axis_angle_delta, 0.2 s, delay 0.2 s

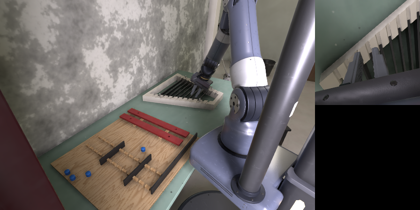R 474 -189 99, 33 11 -94, 89 30 35, 20. Base. Camera -171 535 615, 70 -49 -53, -59 -81 -3

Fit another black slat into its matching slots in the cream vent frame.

position: -1.3 10.5 0.1; rotation: -0.20 0.98 -0.01 3.8
